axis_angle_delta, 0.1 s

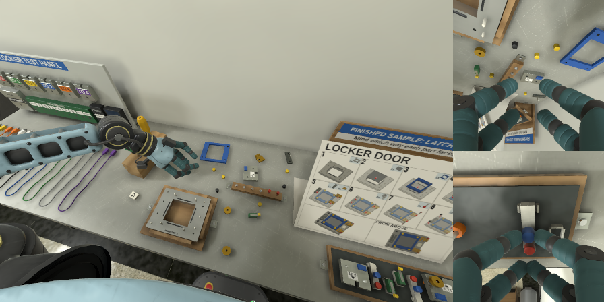R 252 -658 49, -21 0 -98, -1 -100 0, 9, tips 18 -13 131, 19 13 131, -19 5 131, -19 -8 131. L 409 209 161, 29 -57 -77, 89 46 0, 21, tips 19 18 131, 19 -19 131, -19 -18 131, -19 18 131. Base. Camera 126 18 615, 61 16 -77, 25 -97 0

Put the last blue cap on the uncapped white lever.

right position: 0.0 0.0 -0.1; rotation: 0.72 0.59 0.37 0.1; gripper: 1.4; thumb: 0.0 -0.3 0.0; index: 0.0 0.3 0.0; middle: 0.0 0.3 0.0; ring: 0.0 -0.3 0.0
left position: 0.0 0.0 0.0; gripper: 2.1; thumb: 0.0 0.0 0.0; index: 0.0 0.0 0.0; middle: 0.0 0.0 0.0; ring: 0.0 0.0 0.0
base: 0.0 0.0 0.0
